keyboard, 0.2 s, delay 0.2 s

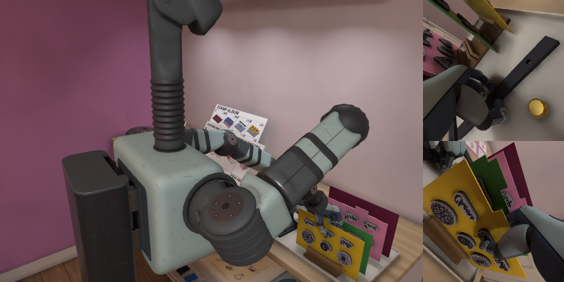R 354 569 775, 18 96 -19, 80 -3 60, 5, tips 13 28 104, 18 45 106, 3 46 105, -11 45 103. L 328 689 971, 0 100 0, -61 0 80, 7, tips 15 -25 90, 16 -53 91, 5 -36 57, -9 -34 51. Base. Camera 690, 0 34 94, 100 0 0

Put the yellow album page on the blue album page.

R> r4 x5 ring 0 1 1 L> x7 ring 0 -1 -2
